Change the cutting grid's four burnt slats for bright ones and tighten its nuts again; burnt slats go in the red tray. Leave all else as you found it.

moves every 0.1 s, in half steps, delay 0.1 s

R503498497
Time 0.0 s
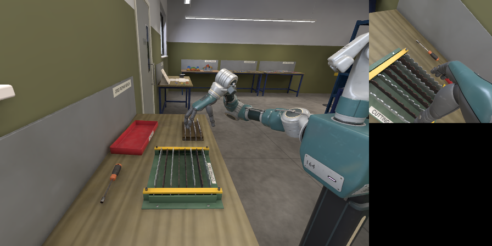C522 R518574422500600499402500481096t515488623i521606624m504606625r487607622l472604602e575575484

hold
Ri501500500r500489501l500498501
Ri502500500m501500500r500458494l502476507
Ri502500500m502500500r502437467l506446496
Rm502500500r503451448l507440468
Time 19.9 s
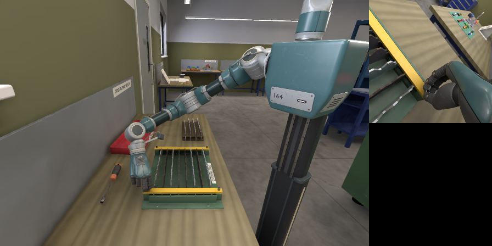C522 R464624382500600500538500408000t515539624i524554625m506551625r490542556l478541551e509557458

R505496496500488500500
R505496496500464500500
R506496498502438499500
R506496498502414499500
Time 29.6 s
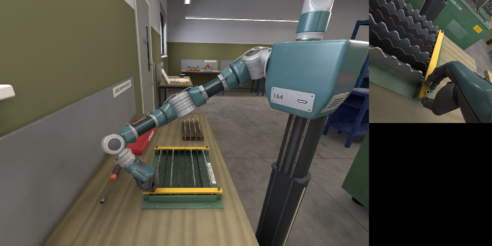C522 R465624382500600500596500473021t515529624i524565625m507565625r490540563l478539557e499553433

R504498499498604501500r500500502l500500502
R504500499499604502500r500500502
R504500499499604502500l500500501e542514598
R504500499499604502500
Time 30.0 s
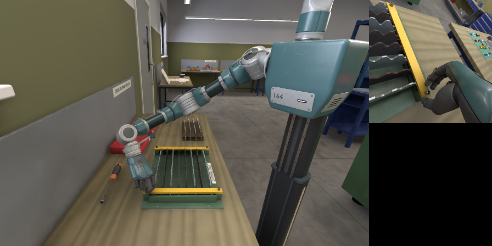C522 R465624382500600501549501413021t515529624i524565625m507565625r490540566l478539559e507557454

R504500499499602502500
R505500496497598503500e548512563
R505498496497590503500e549520544
R503498497499582502500
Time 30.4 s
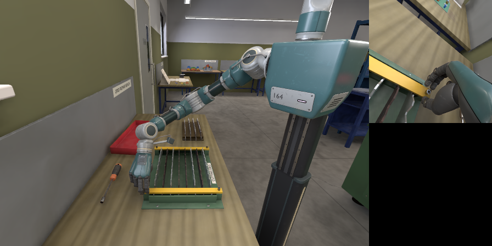C522 R465624382500600500471501404021t515529624i524565625m507565625r490540566l478539559e517560468

R503500497499580502500e539530511
R505500496498580501500
R503500497500578500500
R501498498501570502500
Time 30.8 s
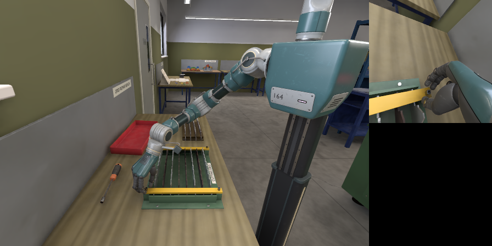C522 R464624382500600500428500431021t515529624i524565625m507565625r490540566l478539559e526568468

R502498499501544502500
R504500501500518500500
hold
R502500499
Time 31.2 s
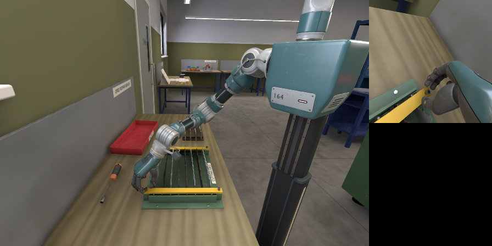C522 R464624382500600500415500447021t515529624i524565625m507565625r490540566l478539559e530572465

R501498498501504502500t500503500i500497500m500498500
R503500497501526502500t500505500i500495500m500496500
R504500499500550500500t500505500i500494500m500496500
R504500499500562500500t500505500i500494500m500495500
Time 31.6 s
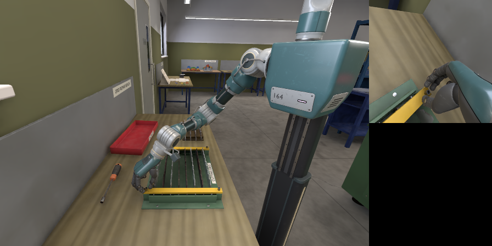C522 R464624382500600500406500465013t515533624i524560626m507562625r490540566l478539559e533576460

R502500499500562500500t500504500i500494500m500495500
R502500499502538501500t500504500i500494500m500495500
Rt500505500i500494500m500495500
Rt500502499i499498499m500499499
